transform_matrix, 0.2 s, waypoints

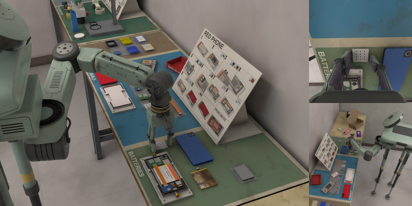R 585 122 21, 0 0 -100, 99 16 0, 52. Base. Camera 396 -901 889, 14 82 -56, 98 -18 -3
matrix: -0.159 0.987 -0.002 0.585 0.987 0.159 -0.002 0.122 -0.001 -0.003 -1.000 0.021; gripper: 0.052
base: 0.000 0.000 0.000

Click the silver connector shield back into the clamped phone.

matrix: -0.163 0.987 -0.002 0.585 0.987 0.163 -0.001 0.122 -0.001 -0.002 -1.000 0.017
